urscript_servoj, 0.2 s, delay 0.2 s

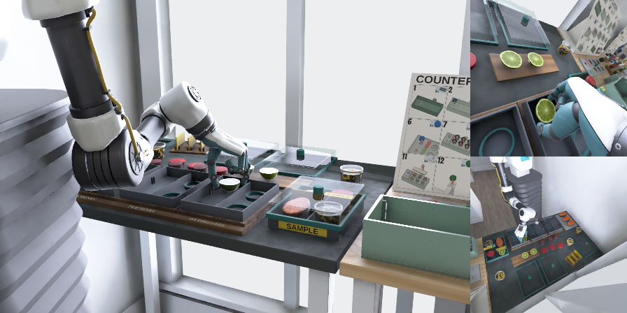R joints 5 7 92 -27 -84 70, 419 -371 42, 0 0 -100, 34 -94 0, 32, tips 15 15 124, 15 79 125, 6 44 74, -10 40 66, -22 40 59. Torso joints 392. Base. Camera -706 -540 439, 95 13 -28, 13 -99 -2
servoj([0.0892, 0.1278, 1.6093, -0.4772, -1.4602, 1.2288])
rq_move(170)
set_thumb([0.015, 0.015, 0.124])
set_index([0.015, 0.079, 0.125])
set_middle([0.006, 0.044, 0.074])
set_ring([-0.010, 0.040, 0.066])
set_little([-0.022, 0.040, 0.059])
set_torso([0.392])
set_base([0.000, 0.000, 0.0000])

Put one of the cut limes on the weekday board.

servoj([0.0944, 0.1344, 1.6527, -0.4676, -1.5027, 1.2051])
rq_move(152)
set_thumb([0.015, 0.010, 0.124])
set_index([0.016, 0.083, 0.125])
set_little([-0.021, 0.040, 0.059])
set_base([0.000, 0.000, 0.0005])
